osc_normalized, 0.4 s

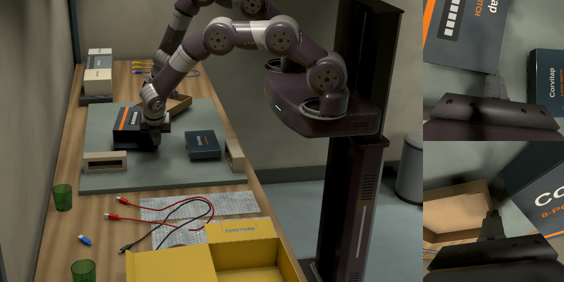R 517 -349 60, 27 -23 -94, 64 77 -1, 2. L 506 -82 67, -7 -51 -86, -99 14 0, 1. Base. Camera 607 1497 824, -16 -89 -43, -99 17 1

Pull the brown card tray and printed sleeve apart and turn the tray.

[-0.163, 0.194, -0.008, 0.015, 0.005, 0.542, 1.00, -0.114, 0.112, -0.008, 0.009, -0.008, -0.212, 1.00, 0.000, 0.000, 0.000]
